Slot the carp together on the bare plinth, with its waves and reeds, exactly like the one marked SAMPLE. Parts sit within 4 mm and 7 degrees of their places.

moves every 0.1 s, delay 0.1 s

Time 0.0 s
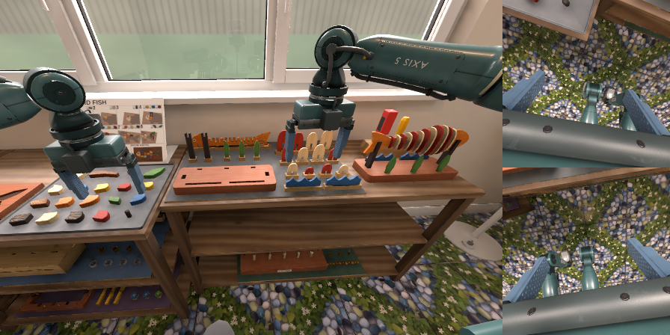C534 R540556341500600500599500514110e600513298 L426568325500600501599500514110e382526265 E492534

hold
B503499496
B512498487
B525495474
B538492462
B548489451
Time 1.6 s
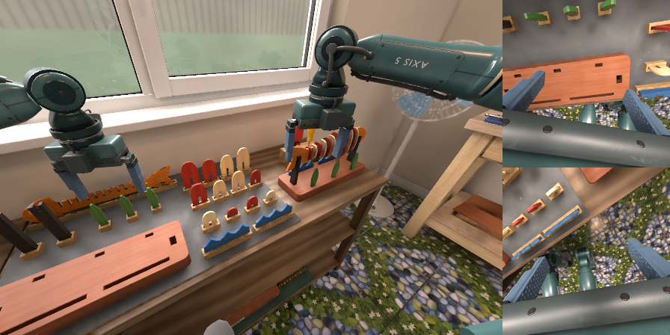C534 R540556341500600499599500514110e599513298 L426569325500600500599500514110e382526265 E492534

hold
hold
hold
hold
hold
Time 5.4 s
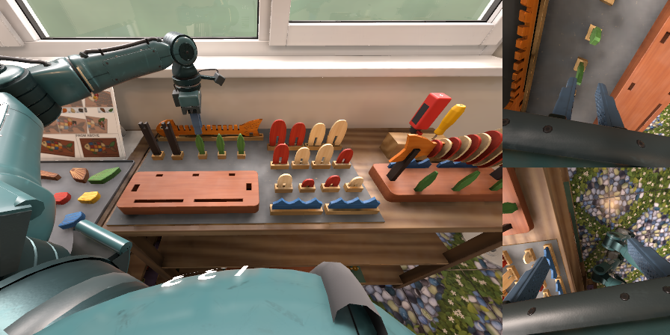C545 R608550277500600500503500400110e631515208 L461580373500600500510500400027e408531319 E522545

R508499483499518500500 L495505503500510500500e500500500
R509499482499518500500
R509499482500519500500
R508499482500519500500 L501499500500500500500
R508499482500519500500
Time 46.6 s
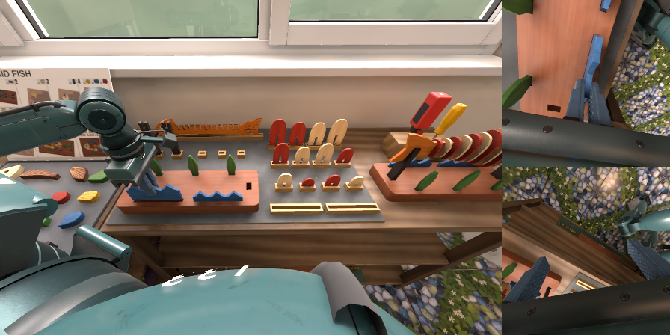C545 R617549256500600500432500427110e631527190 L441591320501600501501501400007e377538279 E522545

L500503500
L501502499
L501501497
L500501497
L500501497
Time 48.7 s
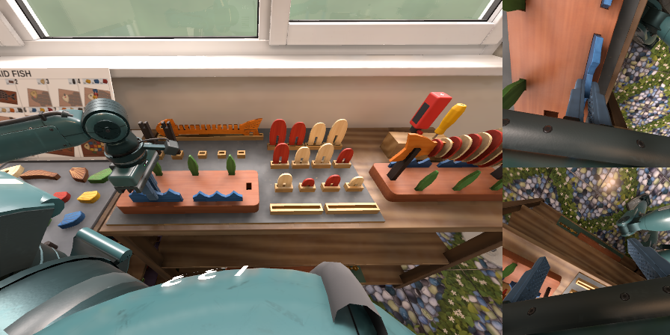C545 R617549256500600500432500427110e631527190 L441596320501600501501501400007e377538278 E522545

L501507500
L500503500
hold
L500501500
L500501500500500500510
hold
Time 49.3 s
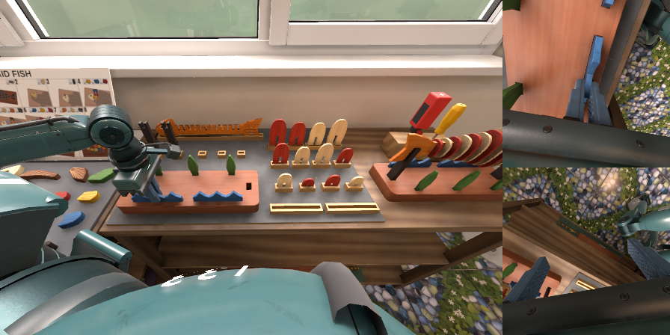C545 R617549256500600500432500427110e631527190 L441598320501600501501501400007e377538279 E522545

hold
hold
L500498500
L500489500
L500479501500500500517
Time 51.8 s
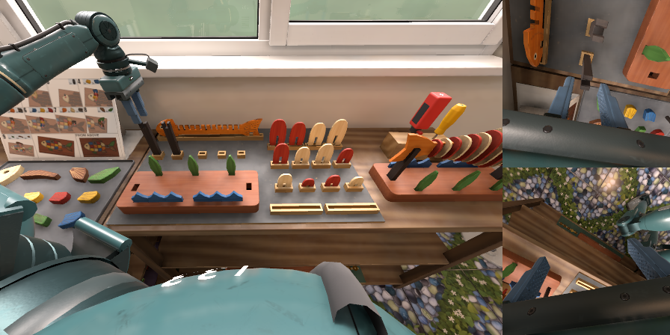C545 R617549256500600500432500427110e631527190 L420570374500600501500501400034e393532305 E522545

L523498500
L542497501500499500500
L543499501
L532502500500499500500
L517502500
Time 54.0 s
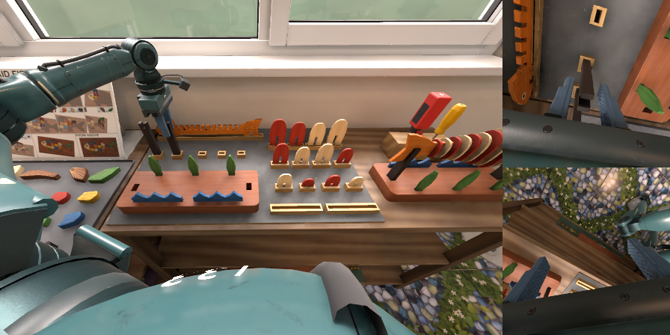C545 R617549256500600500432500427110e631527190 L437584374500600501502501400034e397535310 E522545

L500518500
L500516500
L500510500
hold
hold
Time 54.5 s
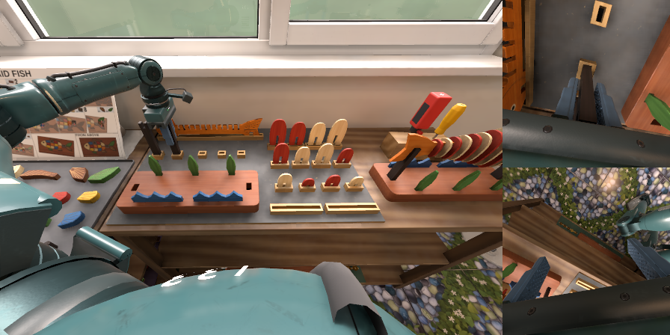C545 R617549256500600500432500427110e631527190 L437591374500600501502501400024e396536310 E522545

L500500500500500500476
hold
hold
hold
hold
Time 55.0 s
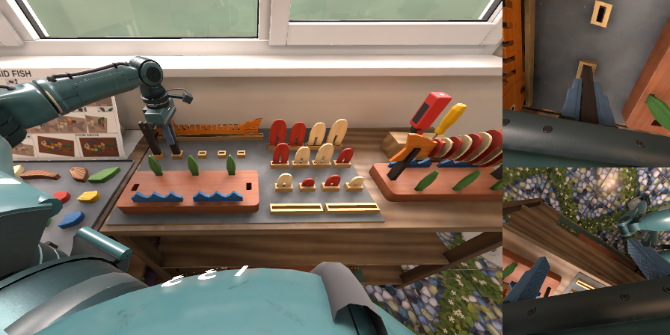C545 R617549256500600500432500427110e631527190 L437591374500600501502501400014e396536310 E522545

hold
L500488500
L500476500500498500500
L500466500500492500500
L500463500499486500500
L500460501500482500500
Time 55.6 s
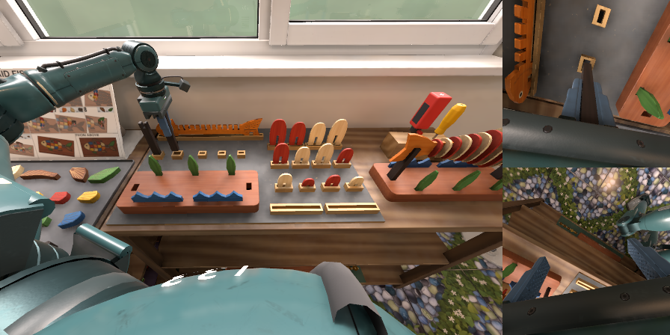C545 R617549256500600500432500427110e631527190 L437579374500600501512501401014e397534310 E522545

L500460501500481500500
L501460500500481500500
L501460500500481500500e507486505
L500461498500481500500e507485505
L498464496499481500500e505487502
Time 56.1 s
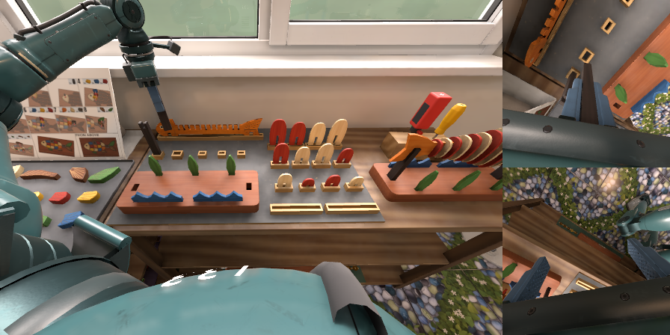C545 R617549256500600500432500427110e631527190 L437558373500600501545501411014e400528312 E522545

L495476488500483500500
L493490481500484500500
L491499478500485500500
L492503479499486500500
L490507473499486500500
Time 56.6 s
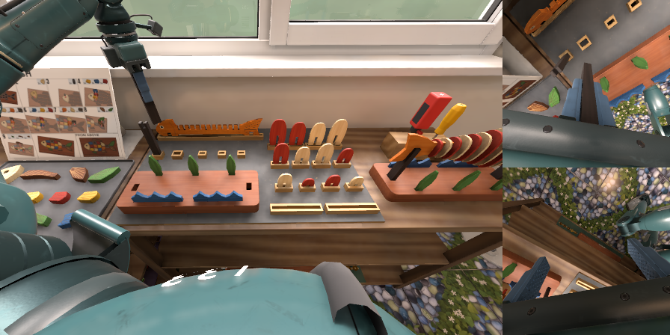C545 R617549256500600500432500427110e631527190 L434552365500600501569501428014e395528307 E522545

L488510467500484500500
L486511464500483499500
L486511463499482499500
L486511464499482500500
L487511466499483500500
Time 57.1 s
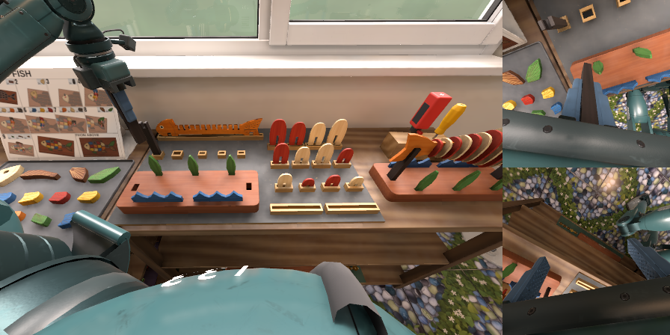C545 R617549256500600500432500427110e631527190 L427558346500600501588500452014e383534292 E522545

L491512474499485500500
L493514481500485500500
L494522485500484500500
L494531484500484500500
L494536483500484500500e493510474
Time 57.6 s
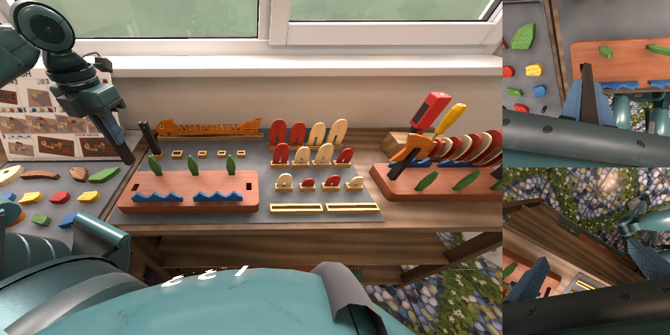C545 R617549256500600500432500427110e631527190 L423568336500600501598500479014e378538280 E522545

L494535483500484500500e494510476
L496528488500487499500
L497521493500490500500
L499511498500495500500
hold
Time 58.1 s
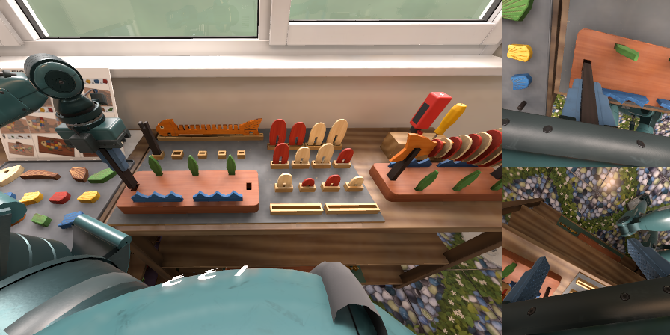C545 R617549256500600500432500427110e631527190 L421581330500600501600500500014e376541271 E522545

hold
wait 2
L499502500
L499504500
L499504500
L500503500
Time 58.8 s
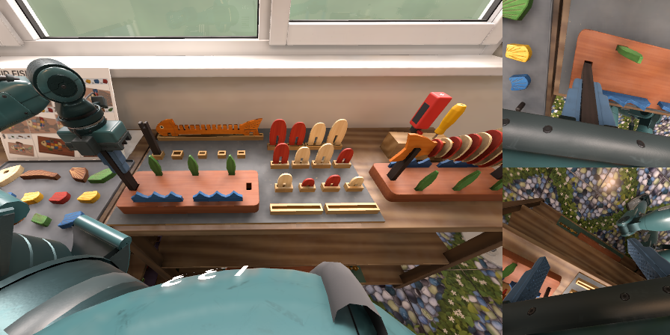C545 R617549256500600500432500427110e631527190 L420583331500600501600500500014e375541271 E522545

L501502499
L502501499
L503501500
L504501500
hold
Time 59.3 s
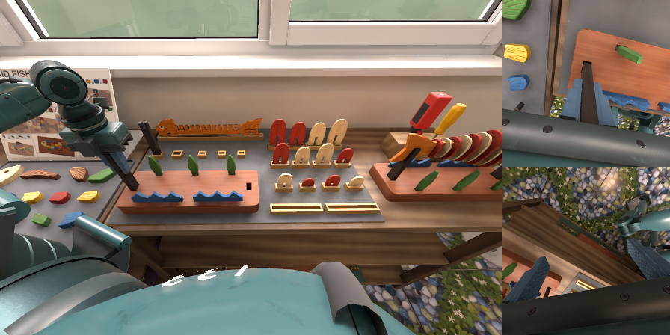C545 R617549256500600500432500427110e631527190 L421583331500600501600500500014e376541272 E522545

L501502500
L499502500
L498503500
L498503501
L498503502
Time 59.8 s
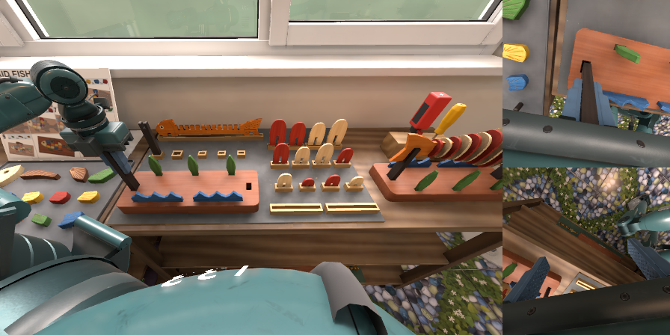C545 R617549256500600500432500427110e631527190 L421583331501600501600499500014e375541271 E522545

L498505501
L498506500
hold
L498506500500499501500
hold
hold
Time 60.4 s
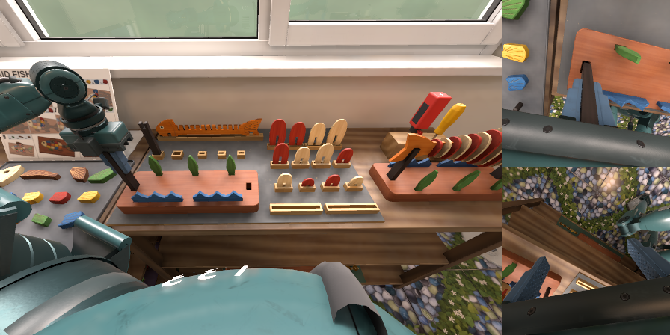C545 R617549256500600500432500427110e631527190 L421583331501600501600499500014e375541271 E522545

L499502500
L499499500
L500497500
L500496500
L500497500
hold
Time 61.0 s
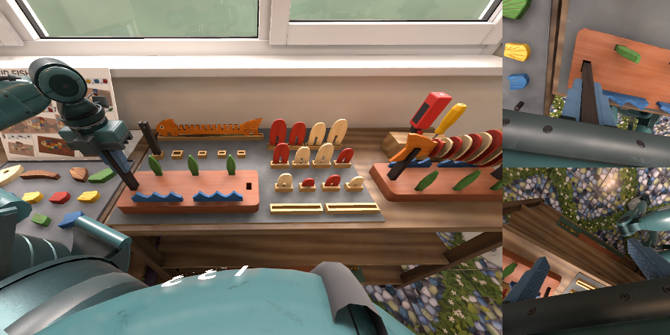C545 R617549256500600500432500427110e631527190 L421582331500600501600500501014e376541272 E522545

hold
L501501501
L501502501
L500503500
L500504499
L499503499
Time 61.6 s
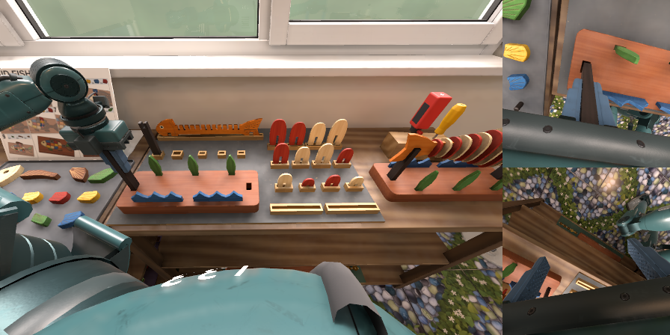C545 R617549256500600500432500427110e631527190 L421583331500600501600500501014e376541271 E522545

L498501500
L497501500
L496501500
hold
hold
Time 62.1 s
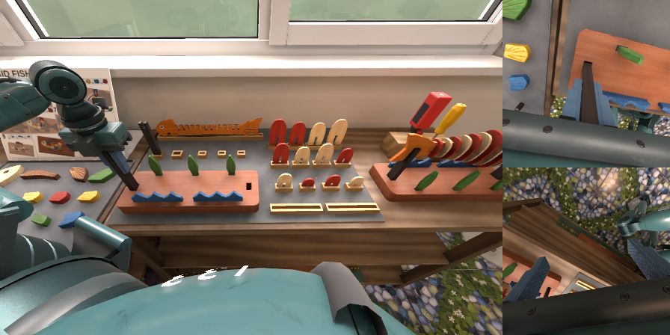C545 R617549256500600500432500427110e631527190 L420583331501600501600499501014e375541271 E522545

L500502500
L501502501
hold
L501502502
L501502500
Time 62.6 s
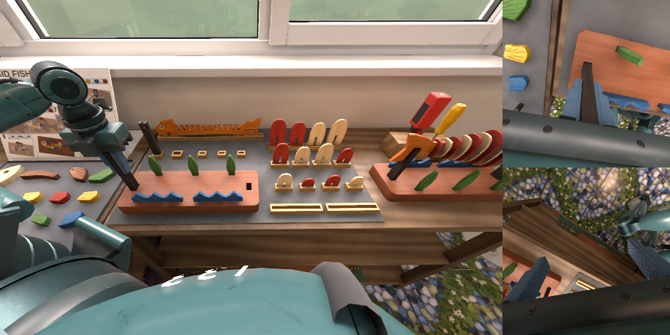C545 R617549256500600500432500427110e631527190 L421583331500600501600500501014e375541271 E522545

L500503499
L500502499
hold
hold
hold
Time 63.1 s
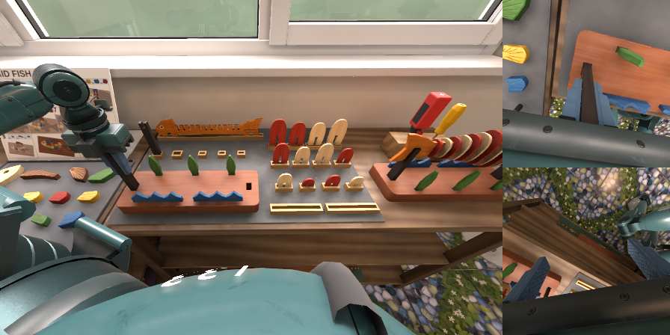C545 R617549256500600500432500427110e631527190 L421584331500600501600500501014e375541271 E522545

L500504500
L500509500
L500512500
L500511499
L500507499
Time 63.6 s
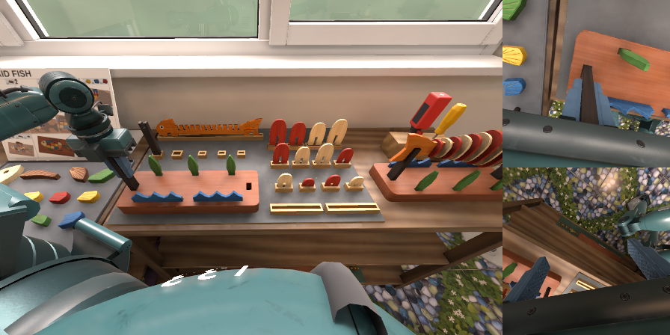C545 R617549256500600500432500427110e631527190 L421588331500600501600500501014e375541271 E522545

L500503499499500500500
hold
hold
L500501499499500500510
hold
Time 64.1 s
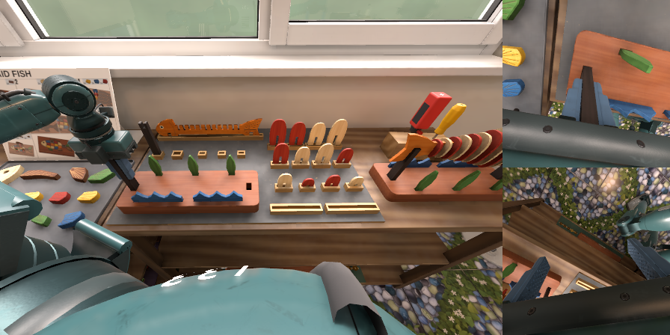C545 R617549256500600500432500427110e631527190 L421589331500600501600500501015e375541271 E522545

hold
hold
L500498500
L500489501
L500479501
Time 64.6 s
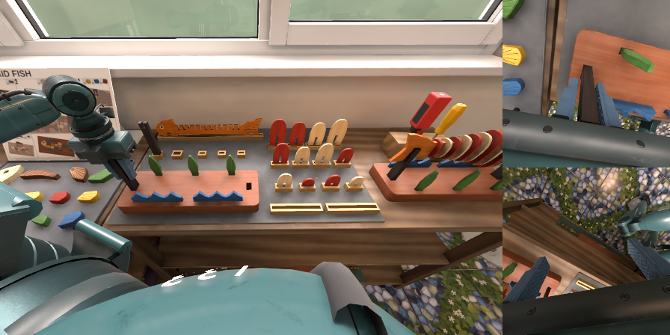C545 R617549256500600500432500427110e631527190 L421587331500600500600500501024e375540271 E522545

L500473501
L500473500e502503506
L500473500
L500473500500501500500
L501474501500506500500
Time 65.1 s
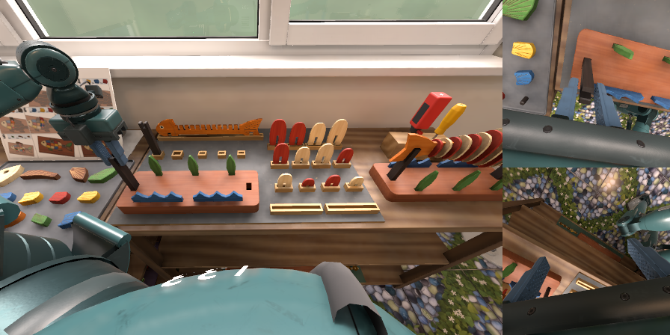C545 R617549256500600500432500427110e631527190 L421573331500600500600500500024e376541274 E522545

L501476502500511500510
L501485505500515500500
L503493508500517500500
L505498514500518500500
L508500519500518500500
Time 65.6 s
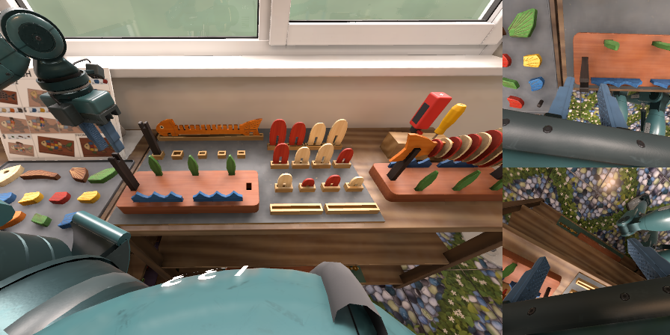C545 R617549256500600500432500427110e631527190 L422566335500600501597500474034e378539280 E522545

L508501521500518500500
L508501520500518500500
L507501520500518500500
L507501520500518500500
L508501520501519500500
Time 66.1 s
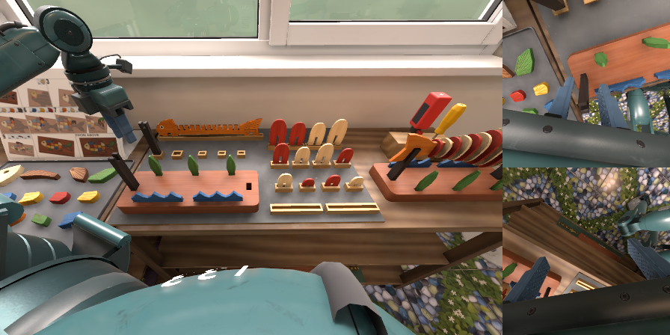C545 R617549256500600500432500427110e631527190 L426567345500600500583500444034e382536289 E522545

L508502520501519500500
L507502520500518500500
L507502520500518500500
L508502520501518500500
L508502520501518500500
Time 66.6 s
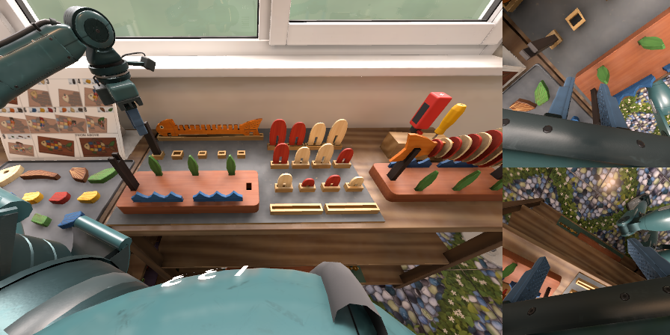C545 R617549256500600500432500427110e631527190 L430567355500600500560500420034e387534297 E522545

L507502520500519500500
L507502519500519500500e511494514
L507502519500518500500e511492513
L507501520501518500500e512493514
L508502521501518500500e513497515
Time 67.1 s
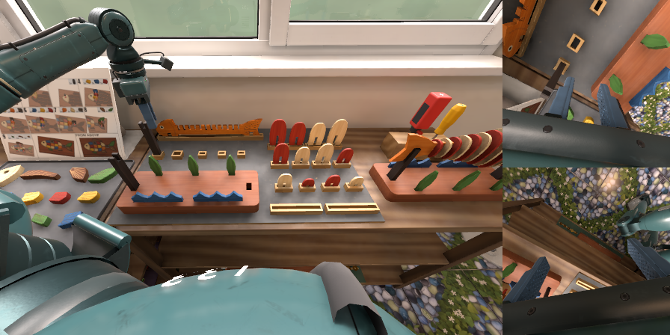C545 R617549256500600500432500427110e631527190 L434568366500600500530500405034e393531305 E522545

L509503522501518500500
L507504518500518500500
L505504513500517500500
L502502506500511500500
hold
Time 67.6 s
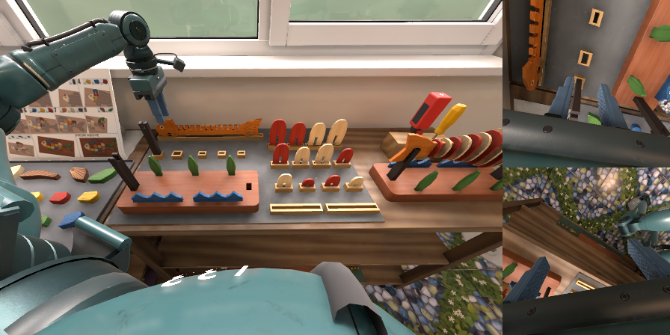C545 R617549256500600500432500427110e631527190 L437570374500600500501500400034e398531311 E522545

hold
L500500500
L496500500
L477498500
L458497500500501500500
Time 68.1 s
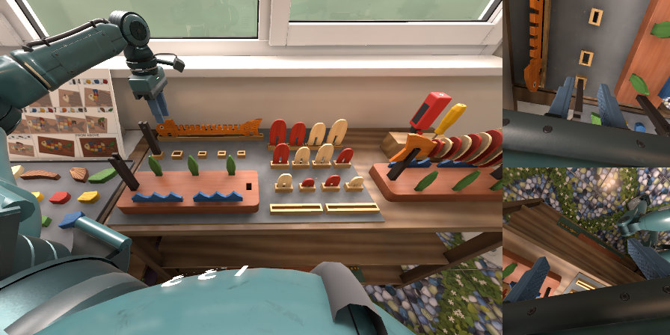C545 R617549256500600500432500427110e631527190 L434570374500600500501500400034e397531310 E522545

L457499499
L468503499500501500500
L483503500
hold
hold
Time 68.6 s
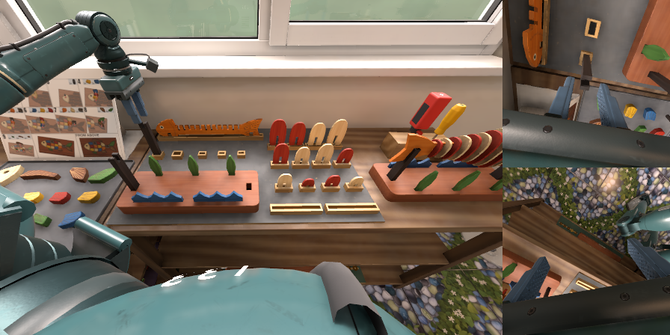C545 R617549256500600500432500427110e631527190 L420570374501600500499500400034e393532305 E522545

hold
L500500500
L500502500
L500510500
L500518500501499500500
L500523500
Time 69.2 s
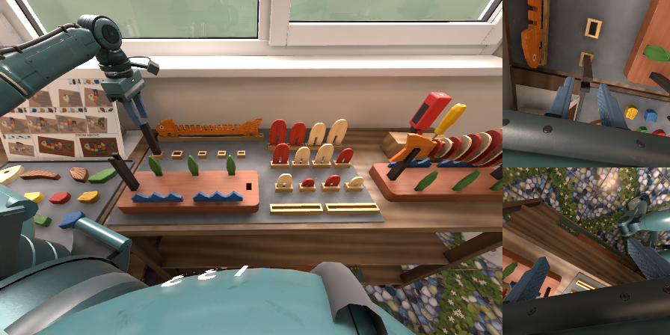C545 R617549256500600500432500427110e631527190 L420574374500600501500501400034e392533305 E522545

L500523500500499500500
L500522499
L500520499
L500519500
L500519500501500500490
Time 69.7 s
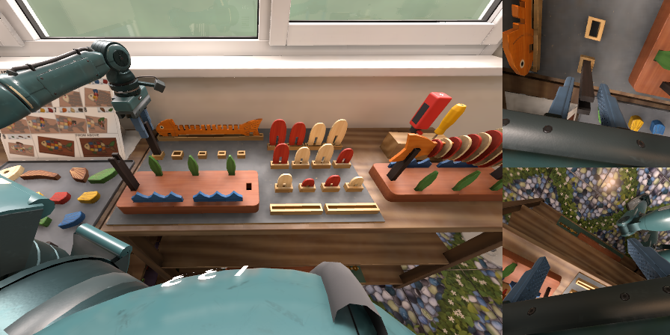C545 R617549256500600500432500427110e631527190 L420585374500600501501501400034e391536304 E522545

L500518500
L500516500
L500510500
hold
hold
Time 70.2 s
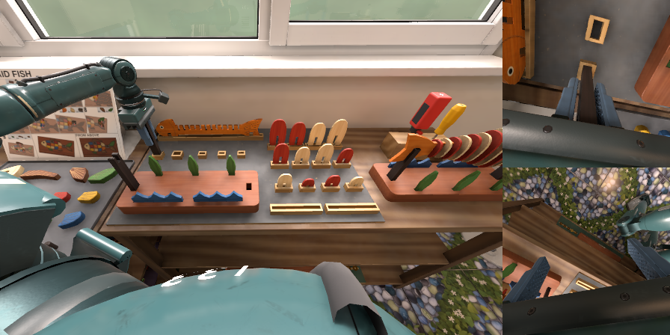C545 R617549256500600500432500427110e631527190 L420592374500600501501501400024e391537303 E522545

L500499500500500500476
hold
L500500500
hold
hold
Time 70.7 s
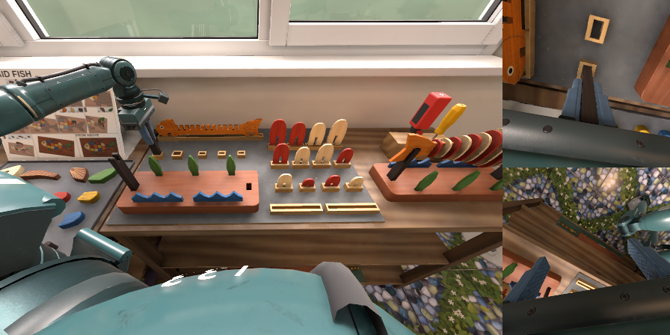C545 R617549256500600500432500427110e631527190 L420592374500600502501502400014e391537303 E522545

hold
L500489500
L502479499499498500500
L511472495500492500500e502492501
L521473490500486500500e501490500
L529475486500483500500e502492502
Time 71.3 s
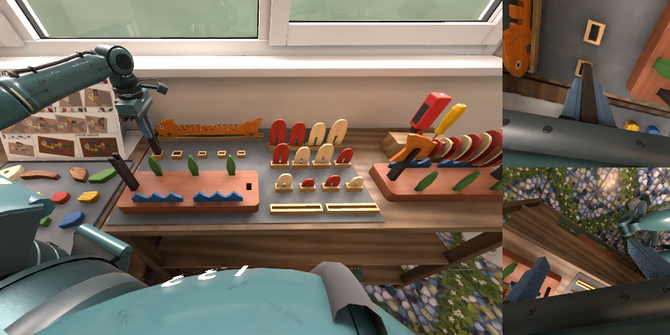C545 R617549256500600500432500427110e631527190 L424581372500600502511502401014e391534303 E522545

L534480483499482500500
L537481482499482500500
L537480481500482500500
L537480482500482500500
L537481482500481499500
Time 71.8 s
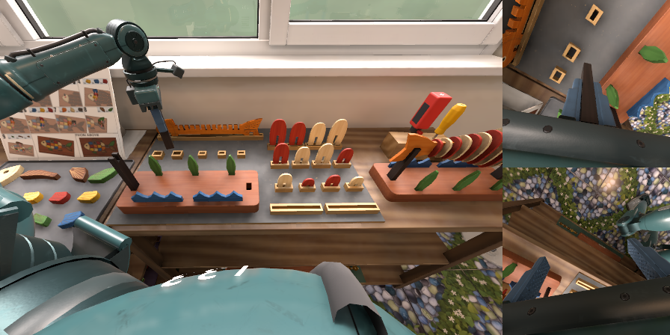C545 R617549256500600500432500427110e631527190 L443571362499600501542502409014e394532306 E522545

L537481482500481499500
L537481481499481500500
L537482481499482500500
L538483481500482500500e516488513
L538488481500482499500e518487513
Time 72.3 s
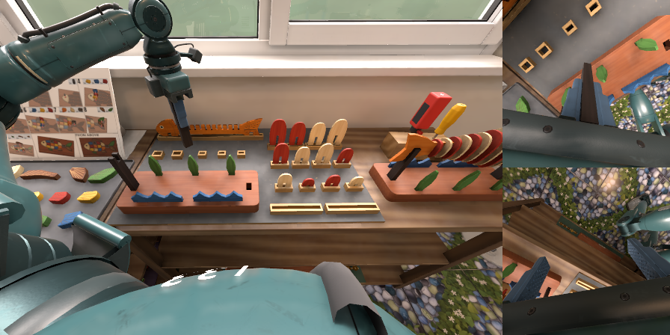C545 R617549256500600500432500427110e631527190 L462561352499600501570501428014e401527313 E522545

L540492480500481499500
L540497480500481499500
L541499480500482500500
L540500480499483500500
L537501481499484500500
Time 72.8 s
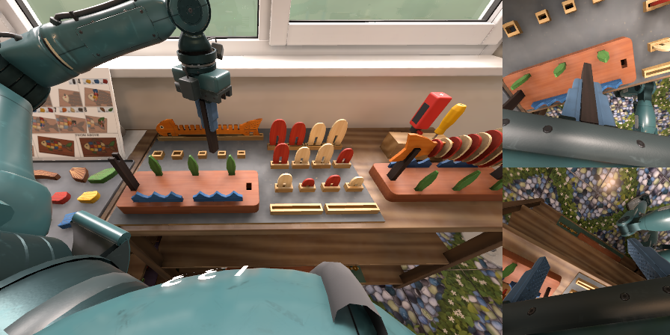C545 R617549256500600500432500427110e631527190 L483559341499600501589501455014e413522320 E522545

L530504484500484499500e520492509
L523509488500485499500
L520520490500485499500
R500500500 L520532490500484500500
L520537489500484500500
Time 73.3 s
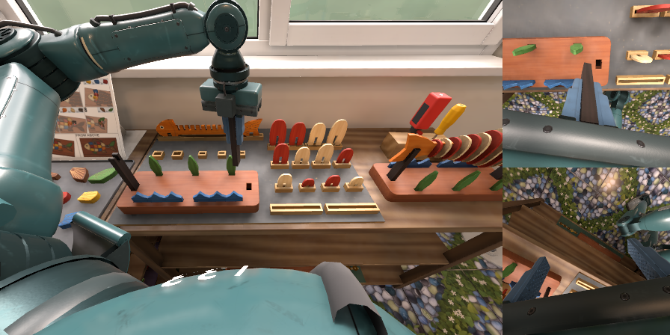C545 R617549256500600500432500427110e631527190 L496568334500600500598500482014e422522325 E522545

L519536490500485500500
L513529493500488500500
L507520496500492499500
L503511498500496499500
hold
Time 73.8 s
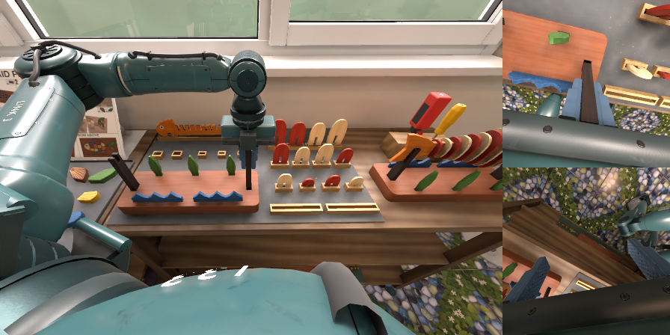C545 R617549256500600500432500427110e631527190 L502581331500600500600500500014e426527327 E522545

hold
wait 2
L500501501
L501504501
L501505500
L500504500
